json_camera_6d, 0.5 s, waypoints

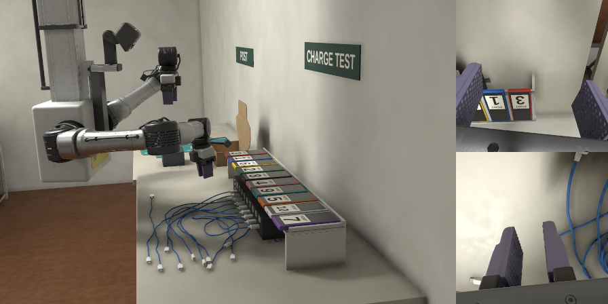R -82 78 1922, 12 95 28, 53 18 -83, 25. L -232 -210 2097, 3 97 23, 5 -23 97, 94. Base. Camera 613, -3 -97 -23
{"right": {"position": [-0.082, 0.078, 1.922], "rotation": [0.840, -0.253, 0.480, 0.528, 0.179, -0.830], "gripper": 0.025}, "left": {"position": [-0.232, -0.210, 2.097], "rotation": [-0.998, 0.020, 0.060, 0.054, -0.229, 0.972], "gripper": 0.094}, "base": [0.000, 0.000, 0.000]}

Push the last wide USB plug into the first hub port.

{"right": {"position": [-0.195, 0.079, 1.953], "rotation": [0.396, -0.325, 0.859, 0.915, 0.060, -0.400], "gripper": 0.025}, "left": {"position": [-0.232, -0.210, 2.097], "rotation": [-0.998, 0.020, 0.060, 0.054, -0.229, 0.972], "gripper": 0.094}, "base": [0.000, 0.000, 0.000]}
